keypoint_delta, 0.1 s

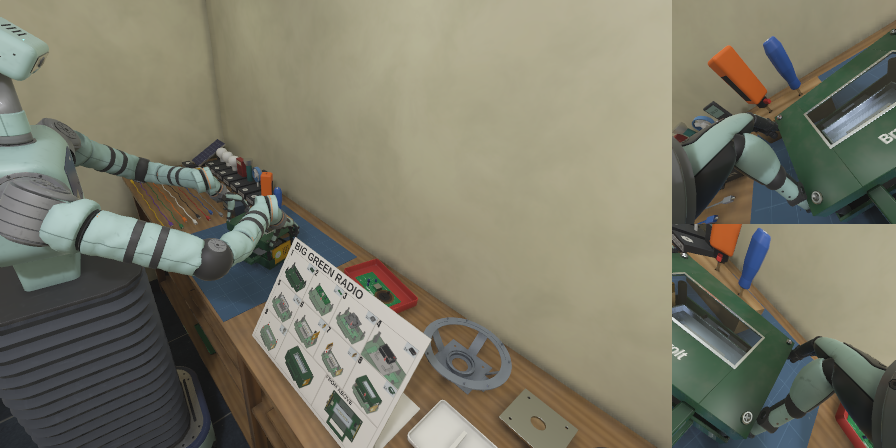R -155 639 953, -13 99 9, 62 1 78, 81, tips 15 -13 102, 15 89 104, 3 93 105. L -340 639 1093, 14 99 -10, -55 -1 -84, 81, tips 9 9 103, 18 -96 101, 3 -94 105. Base. Camera 738, 2 51 86, 100 -4 0

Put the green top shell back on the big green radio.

R498501503496498500499501498t517504499i501502499m500500500 L502502496501498497500500498t510503500i506499500m500500500 B500500500
